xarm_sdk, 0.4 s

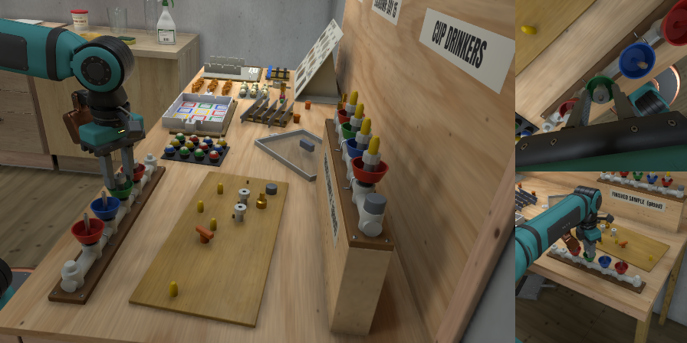R 437 32 94, 0 0 -100, -50 -87 0, 35. Camera 729 -625 496, -3 88 -48, 100 6 6
arm.set_servo_cartesian([437.0, 31.9, 93.7, -180.0, 0.0, -29.8])
arm.set_gripper_position(269)

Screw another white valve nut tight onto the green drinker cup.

arm.set_servo_cartesian([437.1, 31.7, 93.7, -179.9, 0.0, -6.0])
